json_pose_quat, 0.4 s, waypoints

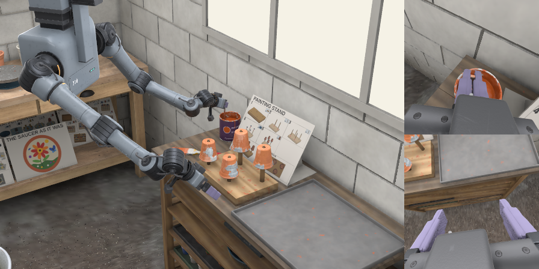R 734 -298 1177, 38 52 -76, 80 -59 0, 94. L 486 635 1040, 19 84 -50, 97 -23 0, 6. Base. Camera 1303 -1848 2300, -31 82 -48, 94 35 -1
{"right": {"position": [0.734, -0.298, 1.177], "rotation": [0.154, -0.838, -0.423, -0.307], "gripper": 0.094}, "left": {"position": [0.486, 0.635, 1.040], "rotation": [0.311, -0.679, -0.538, -0.390], "gripper": 0.006}, "base": [0.000, 0.000, 0.000]}

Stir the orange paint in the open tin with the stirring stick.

{"left": {"position": [0.509, 0.611, 1.039], "rotation": [0.313, -0.678, -0.539, -0.389], "gripper": 0.000}}
